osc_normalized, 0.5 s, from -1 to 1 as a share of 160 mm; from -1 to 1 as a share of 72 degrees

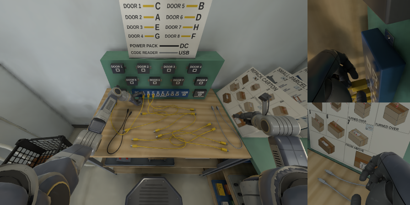R 449 -469 172, 59 27 -76, 24 -96 -16, 14, tips 17 26 106, 17 68 107, 7 44 74, -10 41 66, -22 39 59. L 690 78 81, 50 -87 -6, 4 -4 100, 13, tips 18 -27 107, 17 -67 108, 7 -44 74, -10 -40 66, -21 -39 60. Base. Head 0 48. Camera 112 -1 646, 67 0 -74, 1 -100 0

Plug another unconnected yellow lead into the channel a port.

[0.000, 0.000, 0.000, 0.000, 0.000, 0.000, 0.70, 0.000, 0.000, 0.000, 0.000, 0.000, 0.000, 0.000, 0.000, 0.000, 0.000, 0.000, 0.000, 0.000, 0.000, 0.000, -0.116, -0.029, 0.000, -0.028, -0.028, -0.027, 0.75, -0.002, -0.014, -0.001, 0.005, 0.014, 0.000, 0.000, 0.000, 0.000, 0.000, 0.000, 0.000, 0.000, 0.000, 0.000, 0.000, 0.000, 0.000, 0.000, 0.000]
